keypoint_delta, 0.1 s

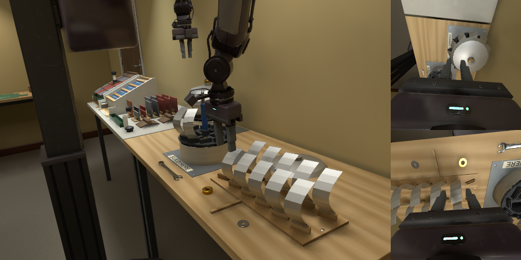R 62 273 751, 4 100 5, -47 -2 88, 48. L -44 51 1393, 0 100 -1, 89 0 46, 22. Base. Camera 1183, -2 29 96, 100 8 0

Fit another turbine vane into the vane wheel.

R500502500 L500500500 B500500500
